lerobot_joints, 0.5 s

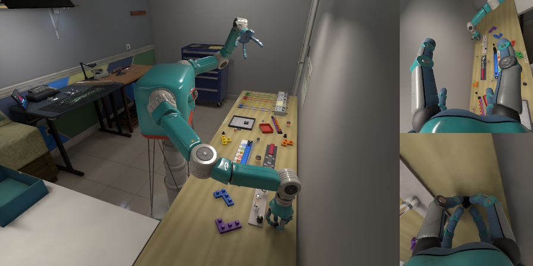R joints 46 59 -43 56 -106 82 -92, 513 -539 20, 0 0 -100, 4 -100 0, 21, tips 0 -17 123, 17 0 123, 0 17 123, -17 0 123. L joints 72 60 -10 99 -62 81 -98, 429 177 546, 20 -89 -42, -97 -24 5, 126, tips 0 73 123, 73 0 123, 0 -73 123, -73 0 123. Torso joints 473. Base. Camera 275 -1084 745, -8 85 -52, 100 9 -2
{"right_j1.pos": 46.1, "right_j2.pos": 59.2, "right_j3.pos": -43.3, "right_j4.pos": 55.5, "right_j5.pos": -105.7, "right_j6.pos": 81.7, "right_j7.pos": -92.3, "right_grip.pos": 17, "right_thumb_x.pos": 0.0, "right_thumb_y.pos": -16.9, "right_thumb_z.pos": 123.2, "right_index_x.pos": 16.9, "right_index_y.pos": 0.0, "right_index_z.pos": 123.3, "right_middle_x.pos": 0.0, "right_middle_y.pos": 17.3, "right_middle_z.pos": 123.3, "right_ring_x.pos": -16.9, "right_ring_y.pos": 0.0, "right_ring_z.pos": 123.0, "left_j1.pos": 72.1, "left_j2.pos": 59.6, "left_j3.pos": -9.7, "left_j4.pos": 98.9, "left_j5.pos": -62.0, "left_j6.pos": 81.0, "left_j7.pos": -98.4, "left_grip.pos": 100, "left_thumb_x.pos": 0.0, "left_thumb_y.pos": 72.7, "left_thumb_z.pos": 123.1, "left_index_x.pos": 72.8, "left_index_y.pos": 0.0, "left_index_z.pos": 123.1, "left_middle_x.pos": 0.0, "left_middle_y.pos": -72.8, "left_middle_z.pos": 123.1, "left_ring_x.pos": -72.8, "left_ring_y.pos": 0.0, "left_ring_z.pos": 123.1, "t1.pos": 472.9, "forward.pos": 0.0, "left.pos": 0.0, "turn_left.pos": 0.0}

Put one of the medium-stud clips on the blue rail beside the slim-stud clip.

{"right_j1.pos": 46.2, "right_j2.pos": 59.2, "right_j3.pos": -43.3, "right_j4.pos": 55.4, "right_j5.pos": -105.7, "right_j6.pos": 81.7, "right_j7.pos": -92.4, "right_grip.pos": 5, "right_thumb_x.pos": 0.0, "right_thumb_y.pos": -9.0, "right_thumb_z.pos": 123.3, "right_index_x.pos": 8.2, "right_index_y.pos": 0.0, "right_index_z.pos": 123.6, "right_middle_x.pos": 0.0, "right_middle_y.pos": 8.6, "right_middle_z.pos": 123.5, "right_ring_x.pos": -9.7, "right_ring_y.pos": 0.0, "right_ring_z.pos": 123.2, "left_j1.pos": 72.1, "left_j2.pos": 59.6, "left_j3.pos": -9.7, "left_j4.pos": 98.9, "left_j5.pos": -62.0, "left_j6.pos": 81.0, "left_j7.pos": -98.4, "left_grip.pos": 100, "left_thumb_x.pos": 0.0, "left_thumb_y.pos": 72.7, "left_thumb_z.pos": 123.1, "left_index_x.pos": 72.8, "left_index_y.pos": 0.0, "left_index_z.pos": 123.1, "left_middle_x.pos": 0.0, "left_middle_y.pos": -72.8, "left_middle_z.pos": 123.1, "left_ring_x.pos": -72.8, "left_ring_y.pos": 0.0, "left_ring_z.pos": 123.1, "t1.pos": 472.9, "forward.pos": 0.0, "left.pos": 0.0, "turn_left.pos": 0.0}
